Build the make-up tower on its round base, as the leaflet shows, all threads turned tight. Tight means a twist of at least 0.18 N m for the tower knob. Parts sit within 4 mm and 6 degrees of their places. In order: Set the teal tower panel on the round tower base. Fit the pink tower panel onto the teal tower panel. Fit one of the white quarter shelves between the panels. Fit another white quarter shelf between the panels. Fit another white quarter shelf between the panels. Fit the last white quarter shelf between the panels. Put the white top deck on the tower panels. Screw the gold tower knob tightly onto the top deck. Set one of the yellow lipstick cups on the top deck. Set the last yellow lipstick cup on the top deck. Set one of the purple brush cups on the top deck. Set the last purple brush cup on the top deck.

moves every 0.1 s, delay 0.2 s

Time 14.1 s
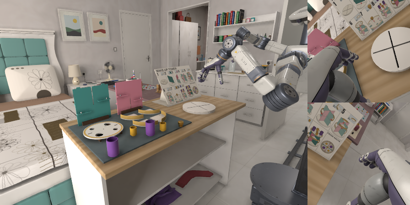C517 R641522599500600500434500575096t515488623i521606624m504606625r487607622l472604602e725489628 L581542492500600500566500425096t515512623i521394624m504394625r487393622l472396602e632549425

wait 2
Li501500500r500511501l500502501
Li502500500m501500500r500542494l502524507
Li502500500m502500500r502563467l506554496
Lr503549448l507560468
Ll505537455
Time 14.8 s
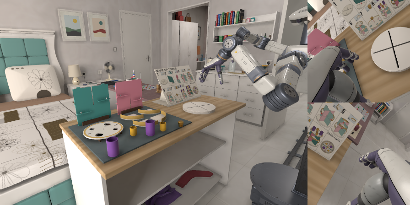C517 R641522599500600500434500575096t515488623i521606624m504606625r487607622l472604602e725489628 L581542492500600500566500425096t515512623i523395624m505394625r487425619l473412608e632549425

Ll501510466
hold
Lr500500498l500498495
Lr500499496l501499497 B500502499
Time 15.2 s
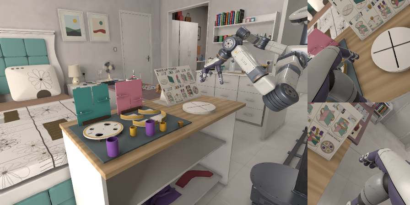C517 R641522599500600500434500575096t515488623i521606624m504606625r487607622l472604602e725489628 L581542492500600500566500425096t515512623i523394624m506394625r490460571l478462564e632549425

B500508495
Lr500500498l500500499 B500516491
Lr500500499 B500524486
B499532481
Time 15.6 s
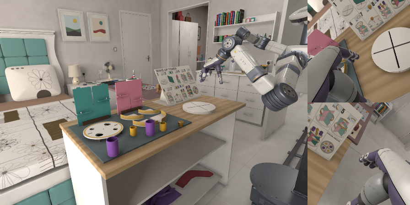C517 R641522599500600500435500576096t515488623i521606624m504606625r487607622l472604602e725489628 L580542492500600500565500424096t515512623i523394624m506394625r490460567l479461560e631549425

B499539477
B499547473
B497552470
B495557467
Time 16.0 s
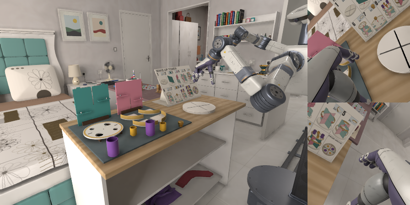C517 R635522595500600500439500580096t515488623i521606624m504606625r487607622l472604602e721489619 L568542492500600500560500420096t515512623i523394624m506394625r490460566l479461560e616549422

B493561465
B491566462
B490568461
B487571459
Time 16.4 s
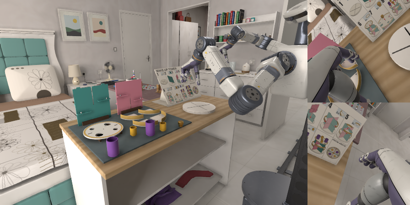C517 R626522586500600500448500585096t515488623i521606624m504606625r487607622l472604602e714489603 L549542491500600500552500415096t515512623i523394624m506394625r490460566l479461560e591549417

B484569459
B483569459
B481567460
B479565461
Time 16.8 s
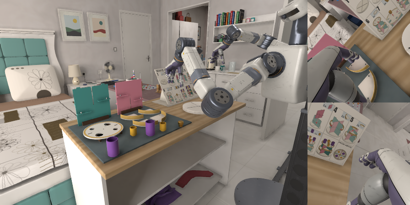C517 R616522575500600500459500591096t515488623i521606624m504606625r487607622l472604602e706489582 L528542489500600500541500409096t515512623i523394624m506394625r490460566l479461560e561549411

B479561463
B479556465
B478551468
B479546471
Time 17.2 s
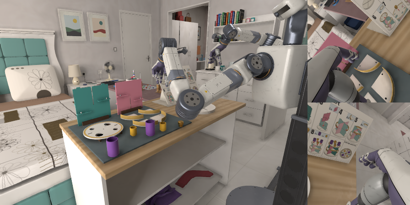C517 R608522563500600500469500595096t515488623i521606624m504606625r487607622l472604602e697489559 L510542488500600500531500405096t515512623i523394624m506394625r490460566l479461560e533549407

B482539475
B484532478
B486525483
B490519488
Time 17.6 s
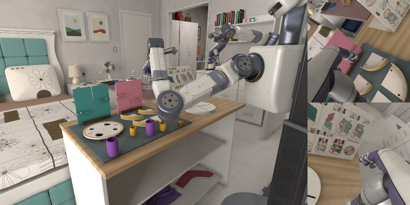C517 R602522553500600500477500597096t515488623i521606624m504606625r487607622l472604602e691489541 L499542486500600500523500403096t515512623i523394624m506394625r490460566l479461560e514549404

B494512492
hold
hold
hold
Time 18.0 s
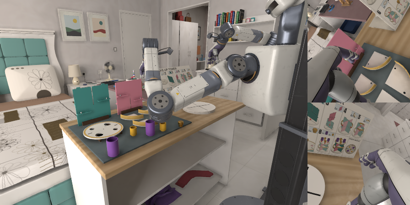C517 R600522549500600500481500598096t515488623i521606624m504606625r487607622l472604602e688489533 L495542486500600500519500402096t515512623i523394624m506394625r490460566l479461560e506549403

hold
hold
hold
hold
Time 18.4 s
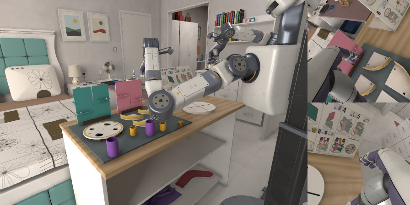C517 R601522550500600500481500598096t515488623i521606624m504606625r487607622l472604602e688489533 L495542486500600500519500402096t515512623i523394624m506394625r490460566l479461560e506549403

hold
R508495499 L496492500500498500500t500495501i500508501m500506500
R517489498 L488485500500497500500t500488501i500515501m500512500
R532487496 L476482500500495500500t500487501i500514500m500512500
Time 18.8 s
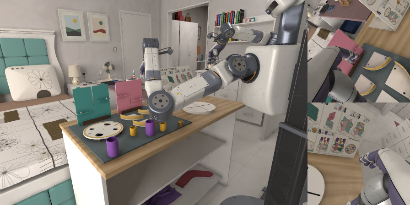C517 R601522549500600500481500598096t515488623i521606624m504606625r487607622l472604602e688489533 L495542486500600500519500402096t515512623i523395624m506394625r490460566l479461560e506549403

R545490494 L465483500500493500500t500487500i501511500m500512500
R556493493 L453485500500491500500t500488500i501512500m500512500
R562495493 L444487500500490501500t500487500i500513500m500512500
R564497492 L440491499500489501500t500488500i500512500m500512500
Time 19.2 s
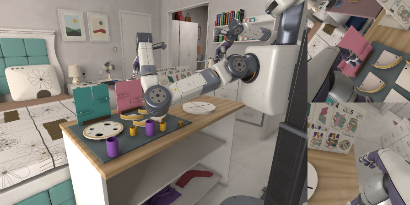C517 R615517547500600500481500598096t515488623i521606624m504606625r487607622l472604602e698488532 L484535486501600500527500404069t515496624i524413625m506410625r490460566l479461560e503544405

R565498492 L438493499500489501500t500489500i500512500m500512500
R566499492 L438495499500489501500t500490500i500505500m500512500
R565500492 L439497500500489501500t500491500i500505500m500505500
R566500492 L438498500500489501500t500497500i500503500m500505500
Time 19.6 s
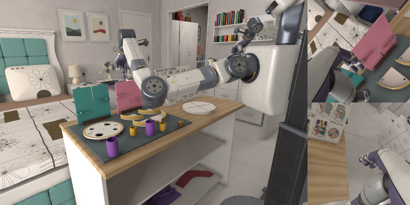C517 R641516544499600500481499598096t515488623i521606624m504606625r487607622l472604602e723491527 L460531486501600500541500409039t515481624i524429625m506426625r490460566l479461560e500537409

R565500492 L439499500500489501500t500497500i500503500
R565501492 L439500500500489501500t500494499i499503499m500504499r500500499l500500499
R565502492 L441502500499489501500t500498500i500501500m500501500r499500500l501500500
R565503492 L448504500499491501500t500494499i500504500m500504499r500500499l500500499
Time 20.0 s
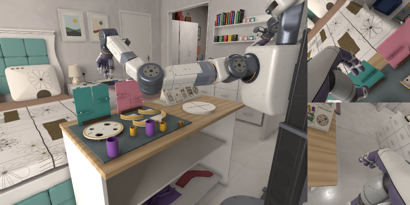C517 R667516541499600500481500598096t515488623i521606624m504606625r487607622l472604602e747499514 L436530486501600500554500416027t515475624i524433625m506432625r490460566l479461560e497525415

R564504492 L457506500500492501500t500501500i500499500m501500500r500500501l500500501
R563505492 L468510499500494502500i500499500
R560506493 L478512499500495502500
R552507494 L488509500
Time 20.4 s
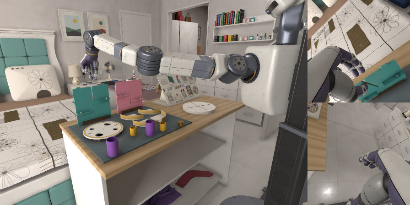C517 R693518538500600500480500598096t515488623i521606624m504606625r487607622l472604602e765509492 L416532486501600500564499423021t515471624i524435625m506434625r490460566l478461560e496508425

R542509495 L495504501r500500499l500500499
R529511496
R518512498
R508508499
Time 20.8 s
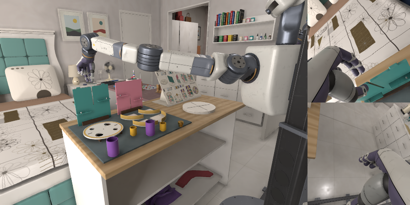C517 R713521535500600500480500598096t515488623i521606624m504606625r487607622l472604602e774516471 L412535486500600500566500425024t515473624i524434625m507433625r490460566l478461560e496505429

hold
hold
R500500501
hold
L500504500
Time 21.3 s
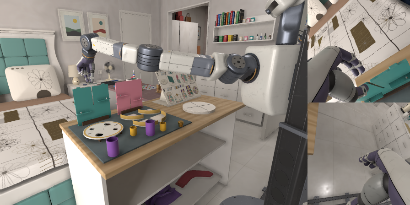C517 R716523534500600500480500598096t515488623i521606624m504606625r487607622l472604602e775518464 L412535486500600500566500425024t515473624i524434625m507433625r490460566l478461559e496505429

L499511500
L499519500
L499525501
L500526500
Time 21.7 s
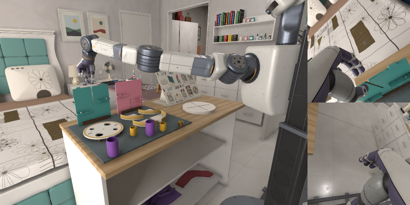C517 R717523535500600500481500598096t515488623i521606624m504606625r487607622l472604602e775518464 L412538486500600500566500425024t515473624i524434625m507433625r490460566l478461559e496506429

L500521500
L500514500
L500509500
hold
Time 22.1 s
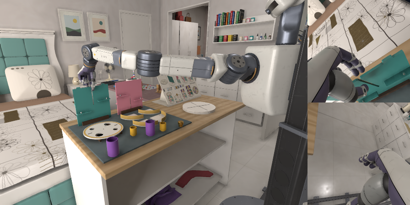C517 R716523535500600500481500598096t515488623i521606624m504606625r487607622l472604602e775518464 L412547486500600500566500425024t515473624i524434625m507433625r490460566l478461559e496510426

hold
L500500500
Lt500496500i500505500m500504500
hold
Lt500496500i500505500m500504500
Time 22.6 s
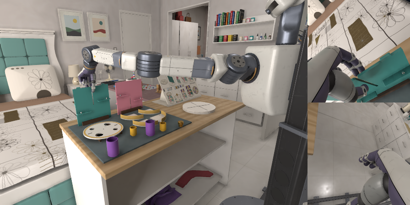C517 R716523535500600500481500598096t515488623i521606624m504606625r487607622l472604602e775518464 L412549486500600500566500425024t515473624i524434625m507434625r490460566l478461559e496511425

Lt500497500i500505500m500505500
Lt500497500i500505500
Lt500497500i500505500m500505500
Lt500497500i500505500m500505500
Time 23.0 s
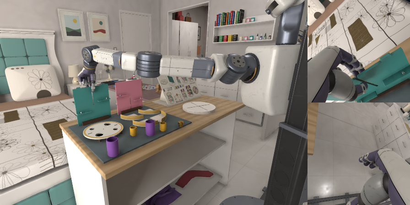C517 R716523535500600500481500598096t515488623i521606624m504606625r487607622l472604602e775518464 L412549486500600500566500425012t515468624i524441625m507440625r490460566l478461559e496511425

Lt500497500i500505500m500505500
Lt500496500i500505500m500505500
Lm500505500
Lt500497499i499503499m499501499
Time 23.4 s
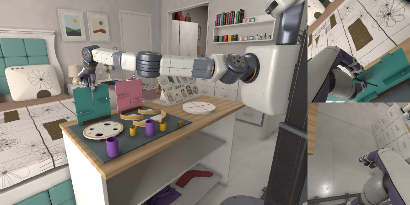C517 R716523535500600500481500598096t515488623i521606624m504606625r487607622l472604602e775518464 L412548486500600500566500425003t515465624i524446626m507446625r490460566l478461559e496511425

Lt501490496i498505497m499503497r500500498l501500498
Lt502484494i498507496m499505496r500500497
Lt502484494i498508497m499506497r500500497l501499497
L501498500r500500497
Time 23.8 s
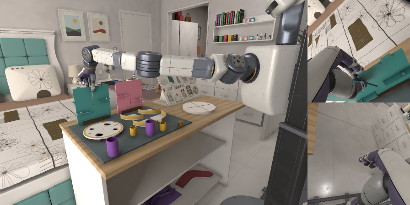C517 R716523535500600500481500598096t515488623i521606624m504606625r487607622l472604602e775518464 L412549486500600500566500425001t515463624i524448625m506447624r490460565l479461558e496511425

L501495500i498509497r500500497l500500498
L500490500m500506497r500500497l500500498
L500485501r500500497l500500498
L501481501e500495506
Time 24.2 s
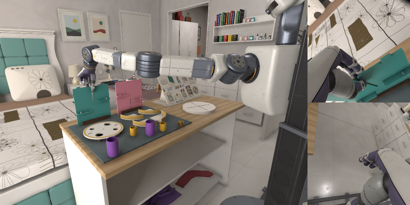C517 R716523535500600500481500598096t515488623i521606624m504606625r487607622l472604602e775518464 L412548486500600500566500425000t515463624i524448626m505448624r490460561l479460555e496511425

L501479500r500499497l500499498e500495507
L500483499
L500490500
Lr500499499l500499498
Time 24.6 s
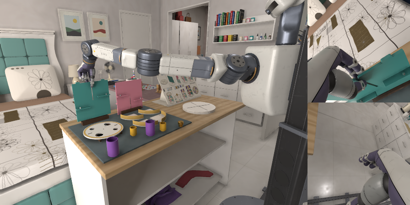C517 R716523535500600500481500598096t515488623i521606624m504606625r487607622l472604602e775518464 L412541486500600500566500425000t515463624i524448626m506448624r490459558l478459553e496510427

hold
hold
L501488500500503500500r499498499
L503476500500506500500
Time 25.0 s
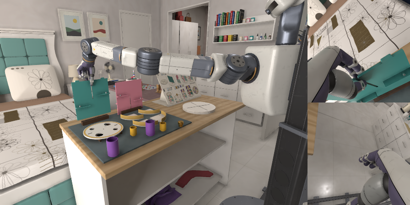C517 R716523535500600500481500598096t515488623i521606624m504606625r487607622l472604602e775518464 L412540486500600500566500425000t515463624i524448626m506448624r490458556l478458551e496508428

L506462502501509500500
L510455503501512499500
L518450506500514499500
L527450510500515500500
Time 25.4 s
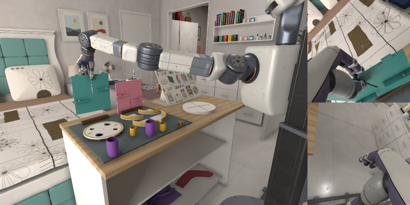C517 R716523535500600500481500598096t515488623i521606624m504606625r487607622l472604602e775518464 L413530487500600501559500419000t515463624i524448626m506448624r490457556l478458550e496504432

L537454512500516500500
L544460513500516499500
L549471514500516499500
L553479517501516499500
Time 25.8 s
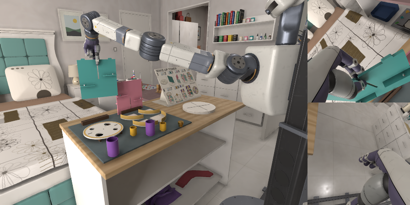C517 R716523535500600500481500598096t515488623i521606624m504606625r487607622l472604602e775518464 L425511491500600501540501409000t515463624i524448626m506448624r490457556l478458550e499494437

L557486519501516499500
L558490519501516498500
L559495519500516498500t501485495i497509496m500505498
L558499519500516498500
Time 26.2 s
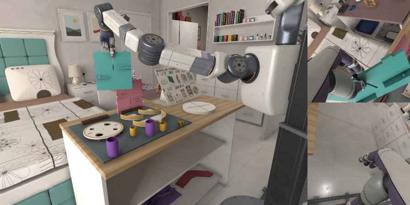C517 R716523535500600500481500598096t515488623i521606624m504606625r487607622l472604602e775518464 L446503497501600501519501402000t515463624i524448626m506448624r490457556l478458550e498498428

L558503519500516498500
L558505519501517498500
L558507519501517498500
L558509520500516498500
